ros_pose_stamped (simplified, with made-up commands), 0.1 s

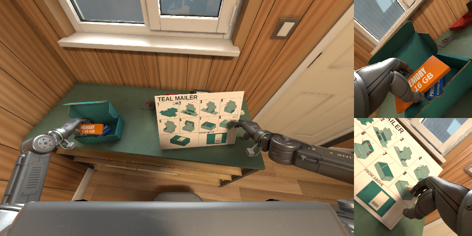R 408 -289 155, 30 6 -95, 94 17 31, 39, tips 12 13 104, 18 65 105, 3 65 105, -10 66 102, -23 67 92. L 449 462 119, 35 -3 -94, -93 8 -35, 46, tips 13 -8 105, 18 -67 105, 4 -67 105, -10 -66 102, -23 -63 92. Base. Head 0 54. Camera 124 0 656, 59 0 -81, 0 -100 0
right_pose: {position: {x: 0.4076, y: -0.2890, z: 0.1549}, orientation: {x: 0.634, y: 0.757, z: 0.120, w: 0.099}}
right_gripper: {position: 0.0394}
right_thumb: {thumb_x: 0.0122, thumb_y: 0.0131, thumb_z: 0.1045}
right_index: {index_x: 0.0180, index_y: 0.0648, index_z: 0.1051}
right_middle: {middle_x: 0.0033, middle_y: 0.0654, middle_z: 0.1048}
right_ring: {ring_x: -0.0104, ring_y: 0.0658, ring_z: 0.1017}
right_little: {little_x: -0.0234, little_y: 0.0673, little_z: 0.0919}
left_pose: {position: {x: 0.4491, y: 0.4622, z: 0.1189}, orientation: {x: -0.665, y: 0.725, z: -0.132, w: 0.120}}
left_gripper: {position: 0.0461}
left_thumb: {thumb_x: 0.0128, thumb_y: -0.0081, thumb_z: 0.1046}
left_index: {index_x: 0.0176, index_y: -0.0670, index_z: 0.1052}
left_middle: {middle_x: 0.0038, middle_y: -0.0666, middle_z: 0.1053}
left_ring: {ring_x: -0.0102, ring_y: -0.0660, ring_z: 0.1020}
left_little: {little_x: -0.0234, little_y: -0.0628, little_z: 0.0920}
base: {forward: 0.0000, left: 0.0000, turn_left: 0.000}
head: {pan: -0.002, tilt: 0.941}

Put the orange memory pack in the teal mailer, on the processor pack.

right_pose: {position: {x: 0.4083, y: -0.2891, z: 0.1545}, orientation: {x: 0.634, y: 0.757, z: 0.119, w: 0.098}}
right_thumb: {thumb_x: 0.0123, thumb_y: 0.0132, thumb_z: 0.1045}
right_little: {little_x: -0.0227, little_y: 0.0668, little_z: 0.0913}
left_pose: {position: {x: 0.4885, y: 0.4444, z: 0.0957}, orientation: {x: -0.671, y: 0.731, z: -0.090, w: 0.082}}
left_gripper: {position: 0.0316}
left_thumb: {thumb_x: 0.0136, thumb_y: -0.0425, thumb_z: 0.0966}
left_index: {index_x: 0.0173, index_y: -0.0494, index_z: 0.1016}
left_middle: {middle_x: 0.0033, middle_y: -0.0559, middle_z: 0.1022}
left_ring: {ring_x: -0.0106, ring_y: -0.0618, ring_z: 0.1015}
left_little: {little_x: -0.0233, little_y: -0.0627, little_z: 0.0920}
head: {pan: 0.000, tilt: 0.941}
